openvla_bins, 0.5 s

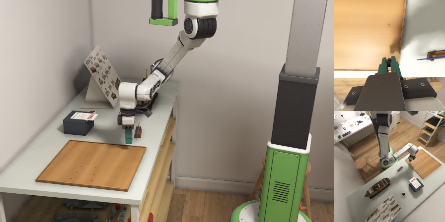R -165 126 1744, -2 92 39, -4 -39 92, 13. Base. Camera 1692, 2 -92 -39

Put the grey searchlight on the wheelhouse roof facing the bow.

125 37 99 128 125 127 28 128 128 128
